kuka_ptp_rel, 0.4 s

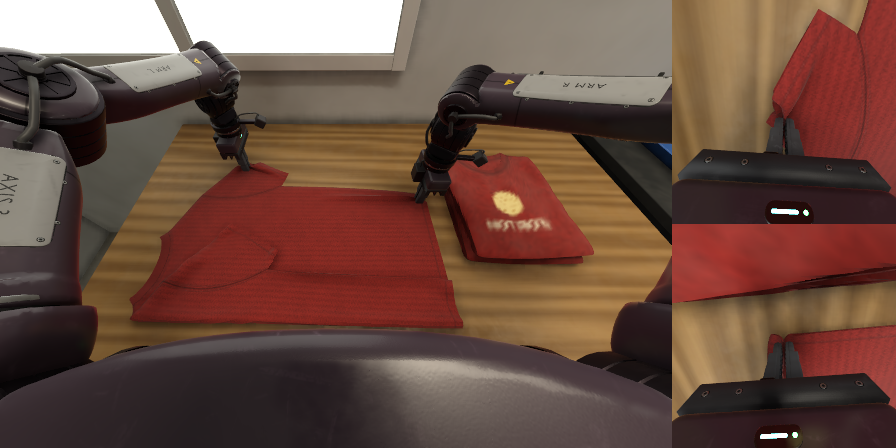R joints 112 40 -123 94 -70 16 52, 519 -232 15, 0 0 -100, -100 0 0, 5. L joints 104 20 -132 50 -69 33 -149, 643 277 14, 0 0 -100, -100 0 0, 3. Torso joints 602. Base. Head 0 57. Camera 124 0 499, 54 0 -84, 0 -100 0

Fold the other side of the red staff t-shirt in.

R: PTP_REL {A1 0.96, A2 1.14, A3 0.45, A4 1.83, A5 -0.14, A6 -1.04, A7 0.65}
R: GRIP(0.0)
L: PTP_REL {A1 2.95, A2 0.70, A3 0.18, A4 1.81, A5 -2.10, A6 0.57, A7 -0.38}
L: GRIP(0.0)
